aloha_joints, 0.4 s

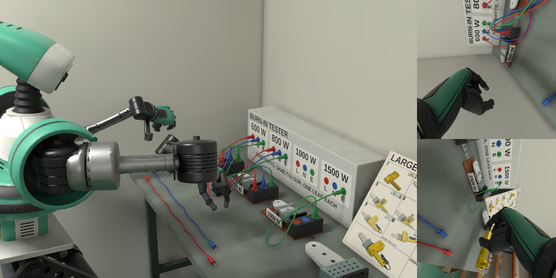R joints 96 30 -105 108 43 -115 72, 478 -182 932, -14 -69 -71, 98 -22 3, 10, tips 16 29 124, 15 65 126, 7 43 74, -10 40 66, -21 39 60. L joints 40 44 -26 109 5 -81 -6, 594 360 992, 25 72 -64, -96 29 -5, 14, tips 15 -27 124, 15 -67 125, 6 -44 74, -10 -41 66, -21 -39 60. Torso joints 253. Base. Camera -195 -1156 1559, 52 79 -34, 83 -55 -2
[0.692, 0.766, -0.461, 1.899, 0.084, -1.405, -0.102, 0.14, 0.015, -0.027, 0.124, 0.015, -0.067, 0.125, 0.006, -0.044, 0.074, -0.010, -0.041, 0.066, -0.021, -0.039, 0.060, 1.675, 0.521, -1.831, 1.882, 0.752, -2.006, 1.253, 0.10, 0.016, 0.029, 0.124, 0.015, 0.065, 0.126, 0.007, 0.043, 0.074, -0.010, 0.040, 0.066, -0.021, 0.039, 0.060, 0.253, 0.000, 0.000, 0.000]

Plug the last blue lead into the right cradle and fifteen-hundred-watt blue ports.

[0.704, 0.754, -0.471, 1.879, 0.078, -1.402, -0.107, 0.14, 0.015, -0.026, 0.124, 0.015, -0.067, 0.125, 0.006, -0.044, 0.074, -0.010, -0.041, 0.066, -0.021, -0.039, 0.060, 1.673, 0.520, -1.834, 1.866, 0.750, -1.993, 1.244, 0.10, 0.016, 0.029, 0.124, 0.015, 0.065, 0.126, 0.007, 0.044, 0.074, -0.010, 0.040, 0.066, -0.021, 0.039, 0.060, 0.253, -0.058, 0.016, 0.045]
